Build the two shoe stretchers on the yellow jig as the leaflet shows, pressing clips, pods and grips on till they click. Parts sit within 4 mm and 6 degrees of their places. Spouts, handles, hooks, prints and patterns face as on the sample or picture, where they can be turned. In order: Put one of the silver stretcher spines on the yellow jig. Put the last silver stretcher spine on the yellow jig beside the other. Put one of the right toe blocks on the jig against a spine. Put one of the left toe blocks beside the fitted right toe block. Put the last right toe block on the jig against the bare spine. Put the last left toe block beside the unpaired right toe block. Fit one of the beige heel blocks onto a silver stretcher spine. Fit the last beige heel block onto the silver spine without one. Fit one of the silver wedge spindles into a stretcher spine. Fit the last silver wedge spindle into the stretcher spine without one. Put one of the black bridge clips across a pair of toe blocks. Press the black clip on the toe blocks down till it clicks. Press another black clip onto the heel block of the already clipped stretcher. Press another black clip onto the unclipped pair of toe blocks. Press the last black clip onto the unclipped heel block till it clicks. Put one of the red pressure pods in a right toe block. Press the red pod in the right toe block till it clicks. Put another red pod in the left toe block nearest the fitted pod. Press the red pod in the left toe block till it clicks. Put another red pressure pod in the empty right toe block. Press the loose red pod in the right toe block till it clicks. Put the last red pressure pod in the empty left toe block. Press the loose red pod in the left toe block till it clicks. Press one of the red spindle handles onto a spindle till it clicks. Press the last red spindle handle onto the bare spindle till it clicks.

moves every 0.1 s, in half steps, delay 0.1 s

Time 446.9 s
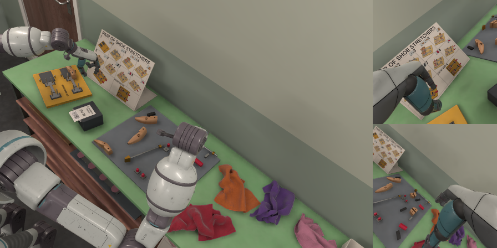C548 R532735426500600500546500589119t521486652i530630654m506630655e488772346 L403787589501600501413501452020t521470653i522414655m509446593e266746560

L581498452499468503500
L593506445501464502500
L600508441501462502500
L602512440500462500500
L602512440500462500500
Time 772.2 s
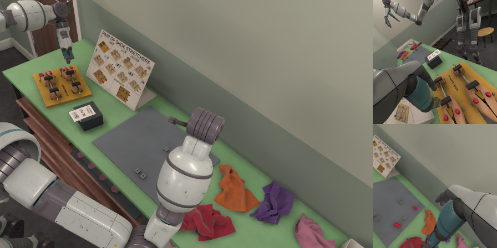C548 R539711417499600500546500589119t521486652i530630654m506630655e495747339 L366785612500600500448500585010t521463654i523421654m509446593e294709549

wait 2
Lt500502500i500496501m500500501
Lt500513502i500483503m499498515
Lt500531502i502470503m498485541
Lt501539500i506462500m497452557
Lt501537497i507469497m501426545
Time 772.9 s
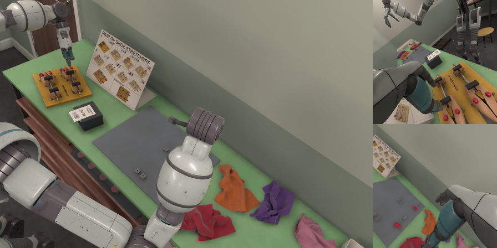C548 R539711417499600500546500589119t521486652i530630654m506630655e495747339 L366785612500600500448500585043t521483656i524398658m507441621e294709549

Lt500524496i508478496m502446521
Li506489497m503469502
Lm501488499
hold
Lm500496500
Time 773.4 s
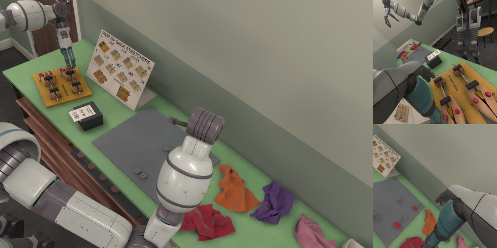C548 R539711417499600500546500589119t521486652i530630654m506630655e495747339 L366785612500600500448500585119t521513652i534371654m509374654e294709549

hold
Ri501500500m501500500
Ri503500500m502500500
Rm503500500
Ri503501500
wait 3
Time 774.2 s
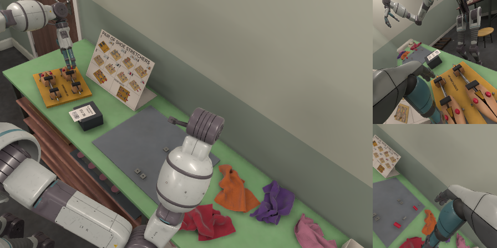C548 R539711417499600500546500589119t521486652i534630653m509630655e495747339 L366785612500600500448500585119t521514652i534370653m509370654e294709549

R501500502i500497501 Li500502501m500501500
R503506510t500503501i500494501m500496500e499494494 L500502500t500497501i500507501m500504500
R506512522t500507501i500491501m500493500e499488487 L500504500t500493501i500511501m500508500
R510520536500502500500t500510501i500490500m500490500 L500508500t500490501i500512500m500510500
R513526550t500511501i500490500m500489500 L500510500t500489500i500510499m500511500
R517532564501504502500t500510500i500489500m500489500 L501508502t500490500i500510500m500511500
